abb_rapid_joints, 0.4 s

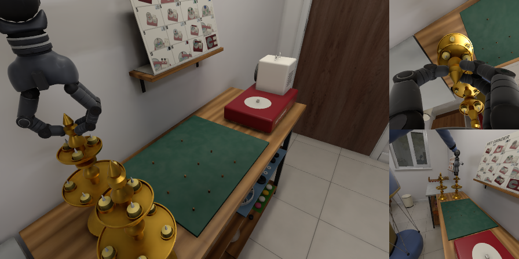R joints 124 7 -128 80 -62 38 -74, 879 20 1110, 1 1 -100, -56 -83 -1, 19, tips 0 -21 158, 15 19 160, -15 20 160. Torso joints 685. Base. Camera 421 186 1373, 47 -67 -57, -84 -55 -5
MoveAbsJ [123.7,6.6,-128.2,79.9,-62.0,38.0,-74.0], vmax, fine, tool0;
g_MoveTo 18.6;
Set_thumb [0.0,-21.2,158.2];
Set_index [15.2,19.4,159.5];
Set_middle [-15.2,20.3,159.7];
Set_torso [684.5];
Set_base [0.0,0.0,0.0];

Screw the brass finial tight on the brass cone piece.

MoveAbsJ [119.3,8.8,-120.2,77.9,-71.1,33.2,-31.6], vmax, fine, tool0;
g_MoveTo 3.9;
Set_thumb [0.0,-17.3,156.6];
Set_index [15.2,14.8,157.6];
Set_middle [-15.2,16.1,158.4];
